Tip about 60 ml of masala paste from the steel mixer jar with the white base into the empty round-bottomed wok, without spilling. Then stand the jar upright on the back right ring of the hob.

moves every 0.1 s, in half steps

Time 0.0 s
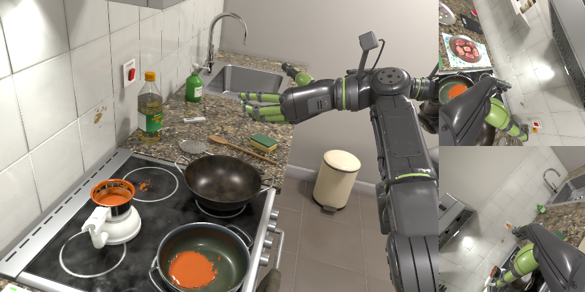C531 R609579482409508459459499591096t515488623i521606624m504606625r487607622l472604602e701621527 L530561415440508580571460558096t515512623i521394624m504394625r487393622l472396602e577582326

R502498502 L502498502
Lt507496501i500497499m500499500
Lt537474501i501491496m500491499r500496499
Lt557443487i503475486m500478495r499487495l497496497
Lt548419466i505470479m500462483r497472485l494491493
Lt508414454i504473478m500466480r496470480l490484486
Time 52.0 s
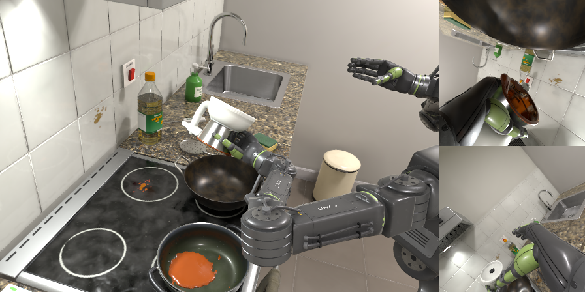C531 R610575491403506475475486596096t515488623i521606624m504606625r487607622l472604602e703618528 L510623468412458523496457410094t516507624i521392623m504406626r488406622l473395602e535614365

hold
hold
hold
L503352485548498504500
L504210473593498507500e495472507
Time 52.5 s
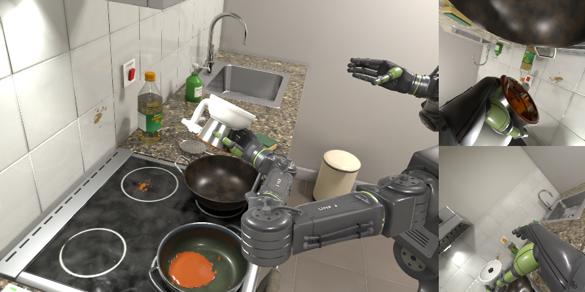C531 R610575491403506475475487596096t515488623i521606624m504606625r487607622l472604602e703618528 L510622468412458522496460408094t516507624i522391623m504406626r488406622l473395602e535614365

Re500498500 L510154469610498510500e482460553
L514218479593498507500e473464587
L507440496519500502500e493496518
L499684515438502495500e519524435
L493818524396504493500
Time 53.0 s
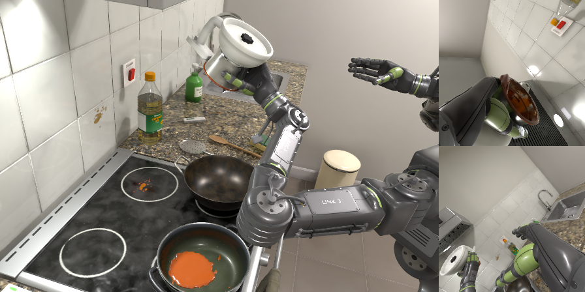C531 R611575491403505475475487596096t515488623i521606624m504606625r487607622l472604602e703618528 L511579464414449498499506400094t516507624i521392623m504406626r487407622l473395602e533610368

L496790519405504493500
L502562502479500498500
L509296484564498505500
Re500500500 L513170475604498507500e481464557
L514212477595498505500e475458585
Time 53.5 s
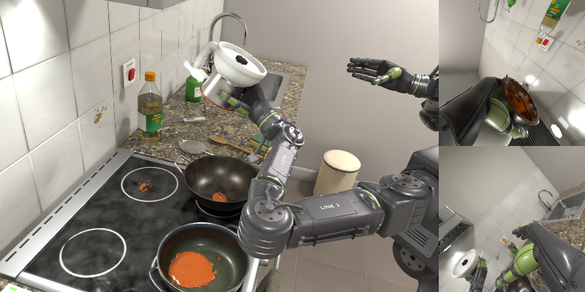C531 R610575491403506475475486596096t515488623i521606624m504606625r487607622l472604602e703618528 L510576463415448496499510400094t516507624i521392623m504406626r488406622l473395602e533610369

L507440494518500500500
L497684513438502495500
L488818523396502491500
L494794520405504493500
L503562504479502498500
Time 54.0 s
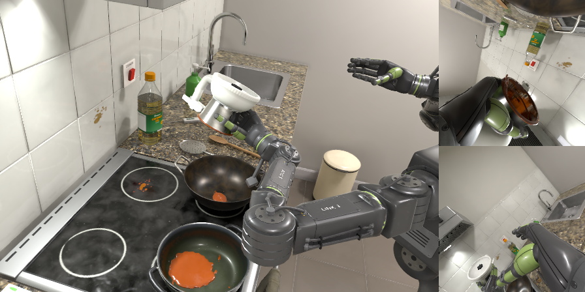C531 R610575491403506475475486596096t515488623i521606624m504606625r487607622l472604602e703618528 L510605466413453513498477403094t516507624i521392623m504406626r488406622l473395602e535613364

L509298484564498503500
Re500500500 L513170475604496507500e481464557
L513210475595498505500e475460585
L507432492523500501500e495486515
L496682511440502494500
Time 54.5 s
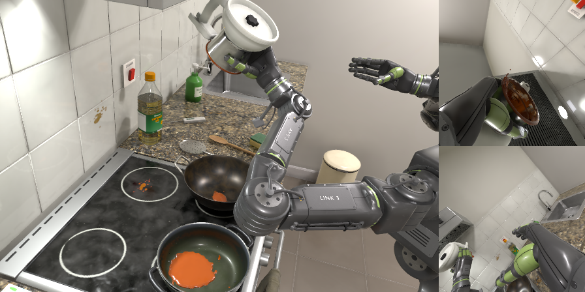C531 R611574491403505475475486596096t515488623i521606624m504606625r487607622l472604602e703618528 L512558461415449485499529404094t515508624i521392623m504406626r487407622l473395602e532607374

L489822525394504491500
L494796522402504492500
L504558501479500498500
L509298484564498505500
Re500500500 L513168475606498507500e481464555
